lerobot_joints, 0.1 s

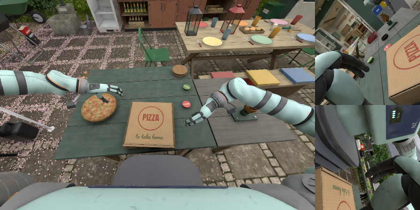R joints 39 70 -45 117 162 -78 -90, 310 -142 160, 1 60 -80, -70 58 43, 69, tips 13 -2 105, 18 80 106, 3 80 105. L joints 98 86 -120 114 -5 29 66, 422 217 161, 11 -32 -94, -29 89 -34, 71, tips 12 2 104, 18 -81 105, 4 -80 105. Torso joints 293. Base. Camera 106 0 569, 56 0 -83, 0 -100 0
{"right_j1.pos": 38.6, "right_j2.pos": 70.1, "right_j3.pos": -45.4, "right_j4.pos": 116.6, "right_j5.pos": 161.7, "right_j6.pos": -78.2, "right_j7.pos": -89.8, "right_grip.pos": 86, "right_thumb_x.pos": 13.1, "right_thumb_y.pos": -1.8, "right_thumb_z.pos": 104.9, "right_index_x.pos": 18.0, "right_index_y.pos": 80.0, "right_index_z.pos": 105.5, "right_middle_x.pos": 3.1, "right_middle_y.pos": 80.3, "right_middle_z.pos": 105.4, "left_j1.pos": 98.1, "left_j2.pos": 86.4, "left_j3.pos": -120.0, "left_j4.pos": 114.3, "left_j5.pos": -5.0, "left_j6.pos": 29.4, "left_j7.pos": 66.0, "left_grip.pos": 88, "left_thumb_x.pos": 12.4, "left_thumb_y.pos": 2.3, "left_thumb_z.pos": 104.3, "left_index_x.pos": 18.1, "left_index_y.pos": -81.4, "left_index_z.pos": 104.9, "left_middle_x.pos": 3.7, "left_middle_y.pos": -80.5, "left_middle_z.pos": 105.4, "t1.pos": 292.6, "forward.pos": 0.0, "left.pos": 0.0, "turn_left.pos": 0.0}

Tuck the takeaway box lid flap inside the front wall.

{"done": true}
